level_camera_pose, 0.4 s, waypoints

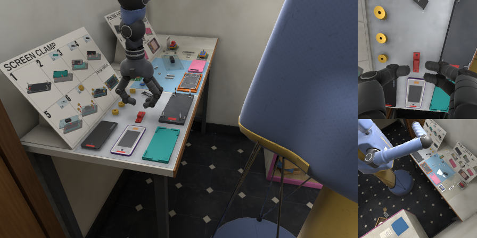R -137 448 748, 0 100 0, 99 0 -16, 30, tips 0 -27 159, 15 25 160, -15 25 160. Base. Camera 1366, 0 56 83, 100 0 0
R466612437500600500599500484030t500500500i500500500m500500500 B500500500

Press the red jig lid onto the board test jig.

R466615437500600500599500484030i500501500m500501500
